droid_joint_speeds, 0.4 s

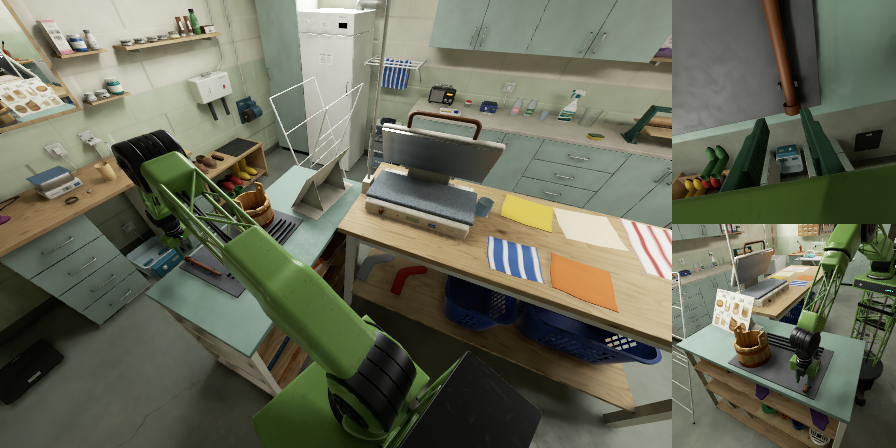R joints -11 66 77 1 35 166, 1011 191 66, 4 2 -100, -42 91 0, 41. Torso joints 887. Base. Camera 2 142 952, 54 -47 -69, -66 -75 0

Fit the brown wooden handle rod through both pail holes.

[-0.04, 0.05, -0.09, -0.04, 0.12, 0.12, 0.61, 0.000, 0.000, 0.000, 0.000]
